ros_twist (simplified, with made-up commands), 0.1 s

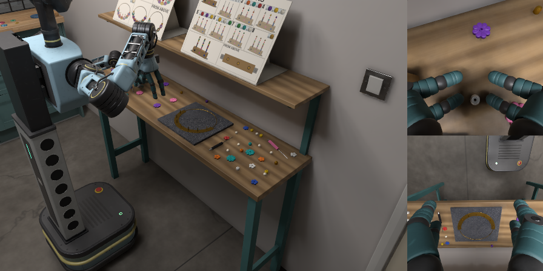R 251 -351 1071, 0 0 -100, 0 100 0, 112, tips 19 -66 131, 19 66 131, -19 66 131, -19 -66 131. L 526 112 817, 61 -25 -76, -38 -92 0, 31, tips 19 24 110, 19 -23 109, -19 -24 109, -19 24 109. Base. Camera -402 -1379 1706, 55 60 -58, 74 -67 1

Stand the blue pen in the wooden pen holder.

right_twist: {linear: {x: 0.000, y: 0.000, z: 0.000}, angular: {x: 0.00, y: 0.00, z: 0.00}}
right_gripper: {position: 0.112}
right_thumb: {thumb_x: 0.000, thumb_y: 0.000, thumb_z: 0.000}
right_index: {index_x: 0.000, index_y: 0.000, index_z: 0.000}
right_middle: {middle_x: 0.000, middle_y: 0.000, middle_z: 0.000}
right_ring: {ring_x: 0.000, ring_y: 0.000, ring_z: 0.000}
left_twist: {linear: {x: -0.030, y: 0.010, z: 0.039}, angular: {x: 0.41, y: -0.07, z: -0.46}}
left_gripper: {position: 0.040}
left_thumb: {thumb_x: 0.000, thumb_y: 0.000, thumb_z: 0.000}
left_index: {index_x: 0.000, index_y: 0.000, index_z: 0.000}
left_middle: {middle_x: 0.000, middle_y: 0.000, middle_z: 0.000}
left_ring: {ring_x: 0.000, ring_y: 0.000, ring_z: 0.000}
cmd_vel: {linear: {x: 0.000, y: 0.000}, angular: {z: 0.00}}
